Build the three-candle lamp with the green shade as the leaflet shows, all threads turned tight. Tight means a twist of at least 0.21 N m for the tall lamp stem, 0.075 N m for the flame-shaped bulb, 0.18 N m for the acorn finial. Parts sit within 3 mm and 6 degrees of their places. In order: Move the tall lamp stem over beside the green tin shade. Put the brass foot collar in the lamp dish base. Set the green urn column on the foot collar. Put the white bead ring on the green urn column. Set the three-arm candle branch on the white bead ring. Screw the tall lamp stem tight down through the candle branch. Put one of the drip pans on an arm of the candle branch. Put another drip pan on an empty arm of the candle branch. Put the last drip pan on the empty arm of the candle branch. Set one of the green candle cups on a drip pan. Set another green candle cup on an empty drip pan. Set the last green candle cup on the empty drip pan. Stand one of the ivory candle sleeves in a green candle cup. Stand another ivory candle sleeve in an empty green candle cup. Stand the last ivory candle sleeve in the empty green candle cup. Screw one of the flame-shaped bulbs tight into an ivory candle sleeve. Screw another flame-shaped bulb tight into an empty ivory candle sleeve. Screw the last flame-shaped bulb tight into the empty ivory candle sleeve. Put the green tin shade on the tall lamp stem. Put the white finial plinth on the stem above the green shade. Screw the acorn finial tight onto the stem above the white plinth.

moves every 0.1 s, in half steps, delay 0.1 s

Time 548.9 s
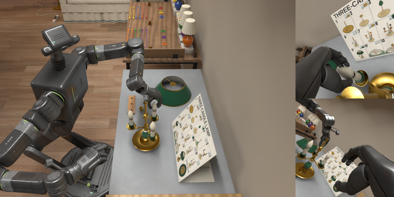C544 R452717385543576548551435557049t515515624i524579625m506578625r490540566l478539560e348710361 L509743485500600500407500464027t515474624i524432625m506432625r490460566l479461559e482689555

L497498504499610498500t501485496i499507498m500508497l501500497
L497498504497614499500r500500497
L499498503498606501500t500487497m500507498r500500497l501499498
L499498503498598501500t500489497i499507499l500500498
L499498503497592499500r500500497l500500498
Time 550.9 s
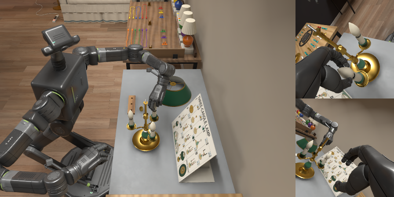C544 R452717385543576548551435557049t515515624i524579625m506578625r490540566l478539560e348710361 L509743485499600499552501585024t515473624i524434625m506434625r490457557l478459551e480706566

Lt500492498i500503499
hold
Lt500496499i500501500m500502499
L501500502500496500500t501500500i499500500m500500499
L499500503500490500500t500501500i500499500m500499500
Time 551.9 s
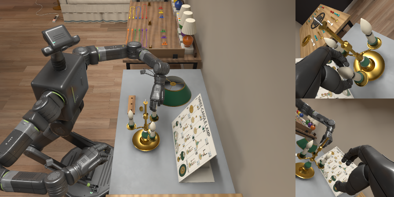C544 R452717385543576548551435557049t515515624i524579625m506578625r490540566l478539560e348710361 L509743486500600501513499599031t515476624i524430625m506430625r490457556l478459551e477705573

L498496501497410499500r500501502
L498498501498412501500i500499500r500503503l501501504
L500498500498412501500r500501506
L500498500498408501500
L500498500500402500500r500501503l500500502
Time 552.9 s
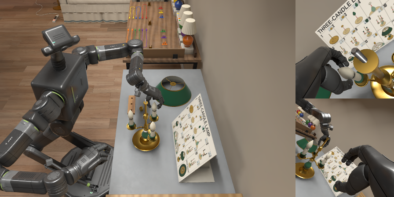C544 R452717385543576548551435557049t515515624i524579625m506578625r490540566l478539560e348710361 L509743485500600499400500491033t514477624i524429625m506429625r490460565l478460558e480697566

L499498503503434501500
L500498504502474499500l501501501
hold
hold
L501498502501502502500t501500500
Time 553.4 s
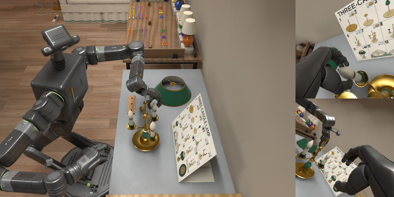C544 R452717385543576548551435557049t515515624i524579625m506578625r490540566l478539560e348710361 L509743485501600500412501453033t514477624i524429625m506429625r490460566l479461559e482693553

L500498500t501495500i500504500m500505500e499486498
L500498500499506503500e498478501
L498500501499514503500t500496500i500504500e497474511
L499500503500528500500t500497499i499501500
L499500503500560500500t500490497i499504499m500505498r500500498l500500498
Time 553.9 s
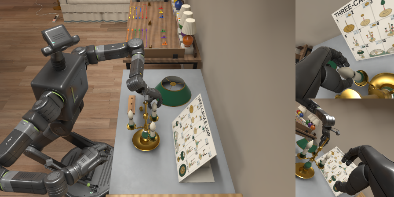C544 R452717385543576548551435557049t515515624i524579625m506578625r490540566l478539560e348710361 L509743485499600500408499460026t515474624i524432625m506433626r490460566l479461559e482690554

L499500503498592501500t501485496i499506498m500507497r500500497
L500500504498610501500t501487496l501500497
L500498504498612501500t500486497i499507499m500507498r500500497
L499498503497606499500t497487497r500500497l501499498
L498498501497598499500t495487496i499508498l500500498
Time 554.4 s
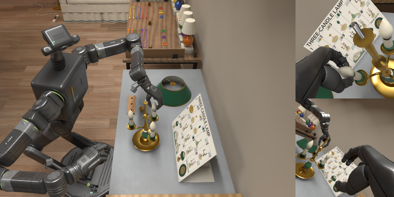C544 R452717385543576548551435557049t515515624i524579625m506578625r490540566l478539560e348710361 L508743486499600501410499543023t520471624i523432625m506434625r490460562l479461556e477691573

L500500500497578499500t493488497r500500497l500500498e485506532
L501500502500466500500t492490497i500507498m500505498l500500498e507494483
Li500505499r500499497l500499498
Ll500499498
Li499503499
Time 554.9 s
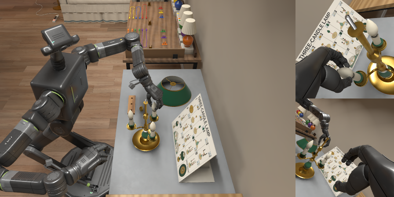C544 R452717385543576548551435557049t515515624i524579625m506578625r490540566l478539560e348710361 L508743485499600500416499554023t515471624i524435625m506433625r491460558l479460553e476692578

Lt499489497r499499499l500499499
L504500507500504500500t499484495i499505498m500510496
L504500507500516500500t499481494i499507498m500512496r499499499l500499499
L504500507503524501500t499480494i499508498r500499499
L504500507503528501500t499479493i499509498m499513495r500498499
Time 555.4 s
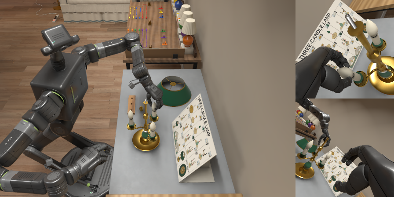C544 R452717385543576548551435557049t515515624i524579625m506578625r490540566l478539560e348710361 L508743485499600500420500559022t516471624i524435624m506433625r490458557l478458551e475693578

L504500507500528500500
L503500505500528500500t496481494m500513496
L503500505500524500500t494482494m500512496
L503500505500518500500
L501500502500496500500t491483494i498508498m500510496
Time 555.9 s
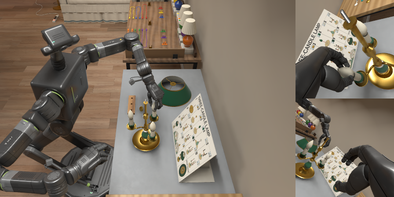C544 R452717385543576548551435557049t515515624i524579625m506578625r490540566l478539560e348710361 L508743485500600500435500576021t520470624i524435625m505434625r490457556l478458551e474694581

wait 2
Lt490483494i499508498
hold
Lt495488496i500506498m501507497
Lt498497499i500502499m500502499
L502500504500502500500t500501500i500499500m500499500
Li499498500m500499500
L501498502500500500500t499502500i499498500m500498500
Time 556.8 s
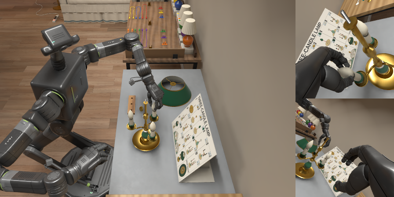C544 R452717385543576548551435557049t515515624i524579625m506578625r490540566l478539560e348710361 L508743485500600500433500574023t520472624i524434625m505433625r490457556l478458551e474694581

Lt499502500i500498500m500497500
Lt498506500i500495500m500495500r500501502l500501501
Lt497505500m501496500r500503503l500502504
L499500503t497504500i500497500m501498500r500503505l501503504
Lt497502500r500501506l501501505
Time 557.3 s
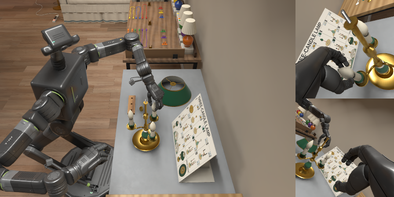C544 R452717385543576548551435557049t515515624i524579625m506578625r490540566l478539560e348710361 L508742485500600500433500574033t518477624i524429625m505428625r490458558l478459552e474694581

L499496503t498506500i500494500m500494500
L501492502t499509500i500491500m500491500r500501503l500500502
L501478502t499508500r500500502l500500502
L498462501r500500502
L498446501l500500502
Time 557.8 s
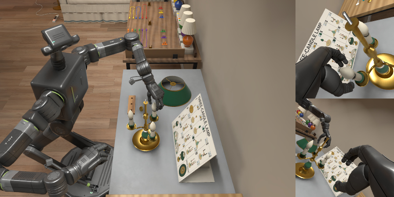C544 R452717385543576548551435557049t515515624i524579625m506578625r490540566l478539560e348710361 L508741485500600500433500574051t515486624i524420625m506420625r490460564l478461558e474693581

L501438502r500500501
L503440505r500500501
L503454510l501500500e496470500
L507470523500498500500e492484511
L515484537500496500500e489498522
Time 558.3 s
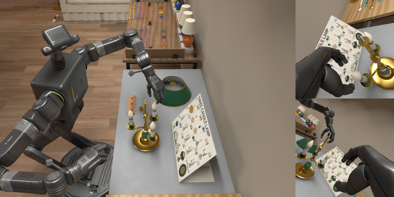C544 R452717385543576548551435557049t515515624i524579625m506578625r490540566l478539560e348710361 L509727486500600500433500574054t515487624i524419625m506419625r490460566l478461560e474687581

L523496558500496500500e481506537
L529498573500494500500e473506548
L533498586500492500500e467506553
L534500593500492500500
L535502594500492500500
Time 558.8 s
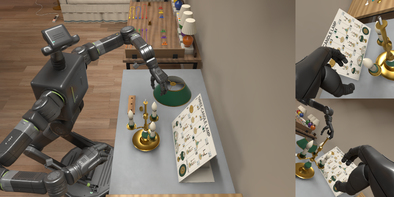C544 R452717385543576548551435557049t515515624i524579625m506578625r490540566l478539560e348710361 L515725501500600500429500571054t515487624i524419625m506419625r490460566l479461559e468687591

L537500593500492500500
L537498593500492500500
L537498593500492500500
L535506594501492502500
L537512593500492500500e470506529
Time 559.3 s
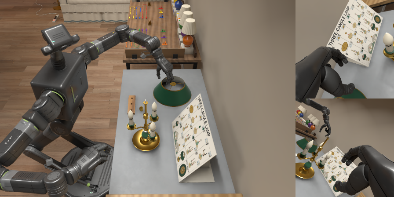C544 R452717385543576548551435557049t515515624i524579625m506578625r490540566l478539560e348710361 L524725526500600500425500566054t515487624i524419625m506419625r490460566l479461559e458691602

L537528593500492500500e473506525
L536546592500494500500
L536566592500492500500
L537584593500492500500
L537592593502492499500
